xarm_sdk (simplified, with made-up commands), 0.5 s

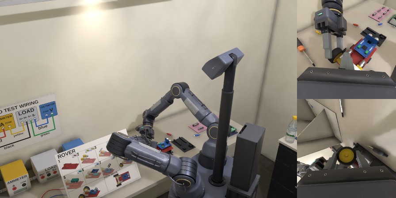R 475 -62 77, -40 78 -49, -23 -60 -77, 56. L 429 -55 107, 25 -73 -64, -94 -33 0, 0. Base. Camera -422 1185 1232, 50 -72 -47, -83 -56 -1
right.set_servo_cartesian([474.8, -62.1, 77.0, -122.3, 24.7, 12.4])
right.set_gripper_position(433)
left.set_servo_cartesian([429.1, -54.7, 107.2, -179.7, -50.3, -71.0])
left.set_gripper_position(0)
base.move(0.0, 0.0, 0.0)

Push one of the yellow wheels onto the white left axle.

right.set_servo_cartesian([465.9, -54.4, 74.8, -122.2, 25.1, 14.9])
right.set_gripper_position(359)
left.set_servo_cartesian([429.4, -52.9, 96.9, -180.2, -48.8, -70.3])
base.move(0.0, -0.1, 0.0)
